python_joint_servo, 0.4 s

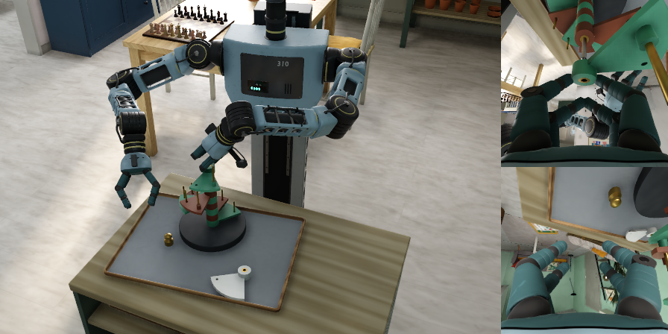R joints 30 66 -30 112 61 -55 -75, 571 -288 955, 66 25 -71, -34 94 0, 48, tips 19 -32 131, 19 33 131, -19 32 131, -19 -32 131. L joints 83 1 -65 60 103 -89 -147, 479 -124 1054, -27 -53 -80, 90 -44 -1, 26, tips 18 20 130, 19 -22 131, -19 -5 125, -19 5 125. Torso joints 679. Base. Camera 1602 237 1889, -79 -16 -59, -20 98 -1
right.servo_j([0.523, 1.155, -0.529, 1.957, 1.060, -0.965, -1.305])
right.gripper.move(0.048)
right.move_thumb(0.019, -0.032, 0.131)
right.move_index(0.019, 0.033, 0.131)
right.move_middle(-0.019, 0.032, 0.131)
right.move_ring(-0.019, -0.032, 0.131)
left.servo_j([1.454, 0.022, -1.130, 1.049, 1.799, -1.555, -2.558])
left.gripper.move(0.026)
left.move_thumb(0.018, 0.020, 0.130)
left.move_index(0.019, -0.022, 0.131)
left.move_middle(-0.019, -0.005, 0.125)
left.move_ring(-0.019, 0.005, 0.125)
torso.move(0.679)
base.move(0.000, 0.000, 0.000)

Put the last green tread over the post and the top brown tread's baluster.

right.servo_j([0.522, 1.154, -0.529, 1.956, 1.059, -0.963, -1.305])
left.servo_j([1.419, 0.038, -1.158, 1.073, 1.787, -1.520, -2.571])
left.gripper.move(0.011)
left.move_thumb(0.018, -0.011, 0.115)
left.move_index(0.019, 0.025, 0.098)
left.move_middle(-0.019, 0.022, 0.104)
left.move_ring(-0.019, -0.022, 0.104)
